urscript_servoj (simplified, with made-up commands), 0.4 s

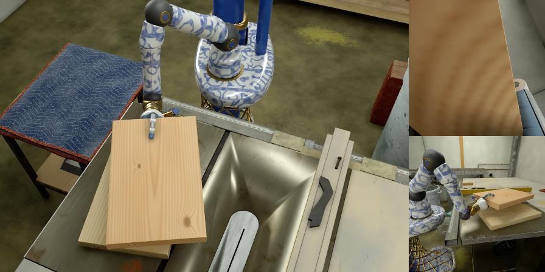R joints 59 47 17 122 -59 -87 52, 568 -215 1013, 95 18 23, -2 -75 66, 59, tips 0 -53 146, 11 10 144, -45 -1 143. Torso joints 490. Camera 1386 58 2110, -61 -7 -79, -9 100 -2
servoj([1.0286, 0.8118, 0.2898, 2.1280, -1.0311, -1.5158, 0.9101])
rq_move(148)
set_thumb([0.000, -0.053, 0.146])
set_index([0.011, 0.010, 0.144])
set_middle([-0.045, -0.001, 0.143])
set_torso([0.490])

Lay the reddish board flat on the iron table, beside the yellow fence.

servoj([0.8720, 0.8619, 0.4697, 2.2630, -0.7191, -1.6284, 0.6159])
rq_move(176)
set_thumb([0.000, -0.022, 0.140])
set_index([-0.015, -0.009, 0.121])
set_middle([-0.012, 0.007, 0.139])
set_torso([0.491])
